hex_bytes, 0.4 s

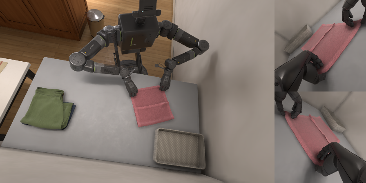R 88 1022 403, 3 100 -5, 63 -6 -78, 23, tips 14 24 125, 21 61 125, 4 63 125, -13 65 121, -28 63 109. L 329 1022 461, -1 100 -6, 13 6 99, 22, tips 15 -25 125, 21 -62 126, 4 -63 126, -13 -62 122, -28 -64 109. Base. Camera 1039, 11 92 37, 99 -12 0

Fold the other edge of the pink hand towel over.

7FE805803800800800F397FF8538038027A67FE8017BC8048007BF8007FE7AC8007FD7FE8087FD8027F4F8C7FF7A97FD8028587FE8018537FD8008608027FD861801800800800
